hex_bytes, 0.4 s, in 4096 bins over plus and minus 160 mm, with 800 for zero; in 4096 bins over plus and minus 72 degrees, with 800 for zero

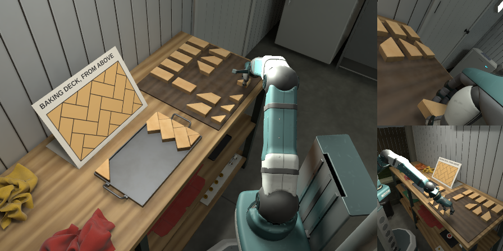R 283 1036 1169, -10 99 10, 19 -8 98, 26, tips 15 24 124, 21 61 125, 5 69 125. Base. Camera 1114, 2 76 65, 100 -3 0

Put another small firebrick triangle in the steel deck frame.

B2A53C82B81280E757E07800800800800800800800800800800800800
